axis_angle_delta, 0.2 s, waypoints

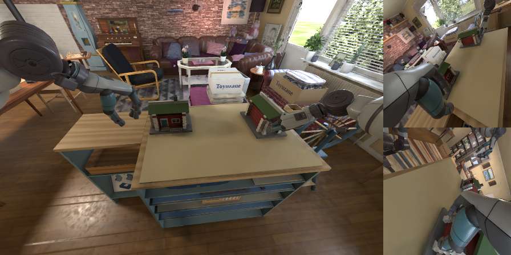R 676 -517 932, 45 1 -89, -2 100 0, 45, tips 21 13 153, 21 103 154, 8 54 93. L 602 176 1132, 0 0 -100, -76 65 0, 31, tips 21 -32 153, 30 -83 155, 6 -83 155. Base. Head -6 42. Camera 213 -9 1416, 74 -8 -67, -11 -99 0

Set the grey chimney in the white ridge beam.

right position: -1.6 0.2 1.0; rotation: 0.18 -0.06 -0.98 0.6; gripper: 4.5; thumb: 0.0 0.0 0.0; index: 0.0 -0.1 0.1; middle: 0.0 0.0 0.0
left position: 0.0 -0.1 -0.1; rotation: -0.01 -0.02 -1.00 0.9; gripper: 3.1; thumb: 0.0 0.1 0.0; index: 0.0 0.0 0.0; middle: 0.0 0.0 0.0
base: 0.0 0.0 0.1
